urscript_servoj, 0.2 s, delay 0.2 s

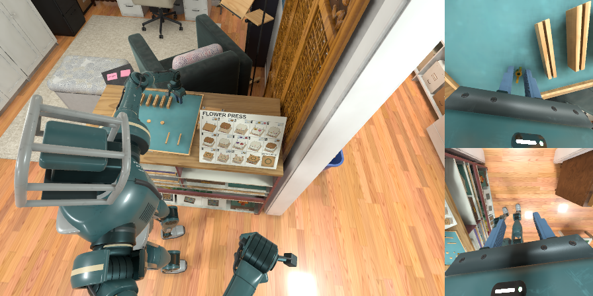R joints 132 51 -112 103 -62 96 49, 421 -246 1243, 0 0 -100, -1 -100 0, 58. L joints -2 86 -40 46 118 -58 -10, 213 752 879, 0 0 -100, -65 76 1, 23. Torso joints 496. Base. Camera 330 -289 1952, 9 51 -85, 99 -15 1
servoj([2.3088, 0.8848, -1.9468, 1.7944, -1.0865, 1.6787, 0.8605]) # right
rq_move(121) # right
servoj([-0.0318, 1.4966, -0.6901, 0.7954, 2.0645, -1.0207, -0.1788]) # left
rq_move(202) # left
set_torso([0.496])
set_base([0.000, 0.000, 0.0000])

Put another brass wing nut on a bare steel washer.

servoj([2.3091, 0.8820, -1.9462, 1.7934, -1.0854, 1.6794, 0.8620]) # right
servoj([-0.0289, 1.4910, -0.6893, 0.7908, 2.0597, -1.0207, -0.1800]) # left
rq_move(218) # left
set_base([0.000, 0.000, 0.0003])
